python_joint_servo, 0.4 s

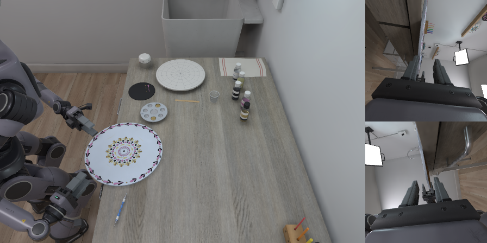R joints -56 -10 58 103 -42 85 -23, 97 -403 6, 96 29 1, 1 0 -100, 39. L joints 27 5 -85 93 -113 0 48, 246 -233 23, 10 -99 1, -4 0 100, 39. Torso joints 274. Camera -7 -1014 882, 48 47 -74, 70 -71 0
right.servo_j([-0.978, -0.169, 1.009, 1.795, -0.740, 1.479, -0.403])
right.gripper.move(0.039)
left.servo_j([0.468, 0.096, -1.477, 1.625, -1.973, -0.002, 0.837])
left.gripper.move(0.039)
torso.move(0.274)

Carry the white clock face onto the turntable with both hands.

left.servo_j([0.549, 0.086, -1.595, 1.549, -1.919, -0.137, 0.900])
